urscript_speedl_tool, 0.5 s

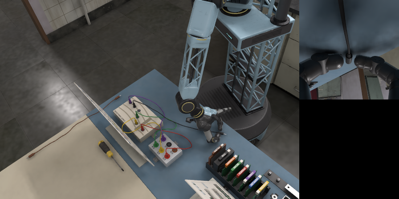R 190 1149 706, 56 82 -10, 36 -13 93, 17, tips 0 -21 157, 30 124 157, 0 19 160, -30 125 157. Base. Camera 1157, -10 77 63, 99 13 0

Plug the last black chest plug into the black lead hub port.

speedl(in_tool([0.000, -0.002, 0.000, 0.00, 0.00, -0.01]), a=5)
rq_move(246)
set_thumb([0.000, 0.013, 0.000])
set_index([0.000, 0.000, 0.000])
set_middle([0.000, -0.014, 0.000])
set_ring([0.000, 0.000, 0.000])
set_base([0.000, 0.000, 0.000])
